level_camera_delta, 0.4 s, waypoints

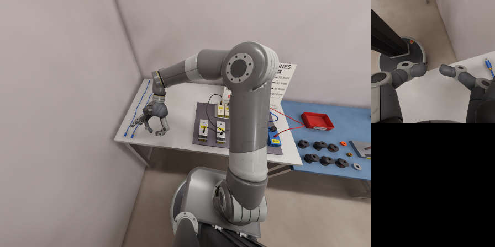R -169 585 316, -20 76 -62, -89 12 44, 22, tips 0 -24 158, 30 125 157, 0 22 160, -30 125 157. Base. Head 13 57. Camera 1545, 0 84 54, 100 0 0

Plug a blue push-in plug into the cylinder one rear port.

R433568512504473511501t500500500i500500500m500500500r500500500 B500500500
